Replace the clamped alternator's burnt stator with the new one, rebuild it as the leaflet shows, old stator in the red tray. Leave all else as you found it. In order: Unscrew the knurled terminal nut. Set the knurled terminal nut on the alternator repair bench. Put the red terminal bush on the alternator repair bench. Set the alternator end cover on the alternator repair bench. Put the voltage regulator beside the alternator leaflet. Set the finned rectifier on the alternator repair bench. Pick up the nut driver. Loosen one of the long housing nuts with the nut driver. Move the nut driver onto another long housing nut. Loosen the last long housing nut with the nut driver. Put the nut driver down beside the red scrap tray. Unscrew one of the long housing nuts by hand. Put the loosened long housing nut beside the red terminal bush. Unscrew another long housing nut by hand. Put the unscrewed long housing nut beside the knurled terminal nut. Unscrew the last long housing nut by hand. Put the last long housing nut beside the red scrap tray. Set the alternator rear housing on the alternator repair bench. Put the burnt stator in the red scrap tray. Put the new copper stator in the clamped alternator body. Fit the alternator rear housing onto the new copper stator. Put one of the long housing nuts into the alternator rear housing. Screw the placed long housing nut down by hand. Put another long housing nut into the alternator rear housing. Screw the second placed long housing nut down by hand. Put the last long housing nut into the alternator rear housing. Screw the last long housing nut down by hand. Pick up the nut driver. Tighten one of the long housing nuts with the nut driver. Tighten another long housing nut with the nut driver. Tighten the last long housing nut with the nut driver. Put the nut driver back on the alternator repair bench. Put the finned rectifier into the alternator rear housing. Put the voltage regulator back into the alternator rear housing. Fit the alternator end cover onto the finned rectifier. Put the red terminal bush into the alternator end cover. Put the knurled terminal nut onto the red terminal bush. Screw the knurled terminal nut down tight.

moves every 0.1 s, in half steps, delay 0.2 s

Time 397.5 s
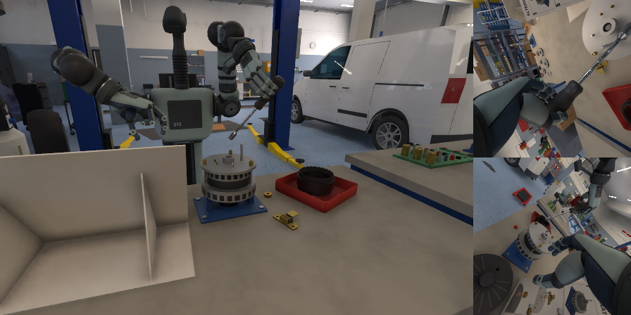C519 R442535401521598504596479520053t513507604i520572605m506572606r492534555e367490451 L521510417573568503518477596026t513483604i520445606m504445605r490446602e488465509

L467504497496534482500
L467506497496532482500i499520492
L467506499494532483500
L469506496495532485500
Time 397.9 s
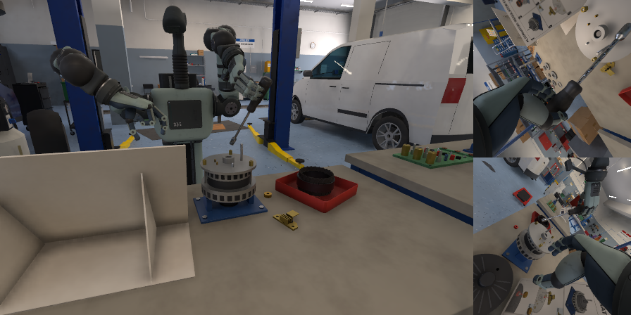C519 R442535401521598504596479520053t513507604i520572605m506572606r492534555e367490451 L513511414580557483538474589026t513483604i517444606m504445605r490446602e487463514

L473504497493530487500
L484504501496518493500e511498504
L495500503e510500498
hold
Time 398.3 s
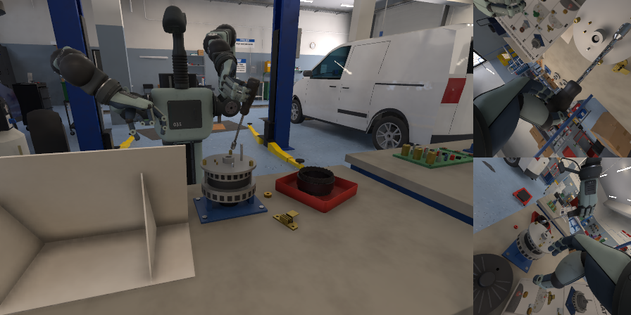C519 R442535401521598504596479520053t513507604i520572605m506572606r492534555e367490451 L506512412580546460555472579026t513483604i516444605m503445605r490446602e487461518

L502498502500500500500
hold
L496500503497506496500
L490500502497510495500
